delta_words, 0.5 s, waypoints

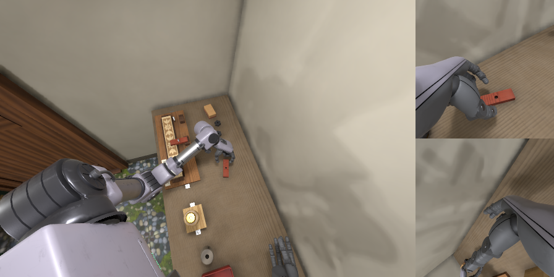R 260 650 -68, -5 8 100, 47 88 -5, 96, tips 15 -12 123, 26 105 124, 5 106 125, -16 106 122, -40 102 103. L 87 789 274, 0 93 -37, -100 -4 -8, 33, tips 15 -13 125, 23 -79 125, 5 -43 74, -11 -40 66, -27 -38 59. Base. Head 50 63. Camera 1651, 0 89 45, 100 0 0

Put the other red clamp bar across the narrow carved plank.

R right 0t500500500i500500500 L right 13 down 17 near 6 tipnear 3 ccw 4 open 1t500500500i500500500m500500500r500500500l500500499 B500500500
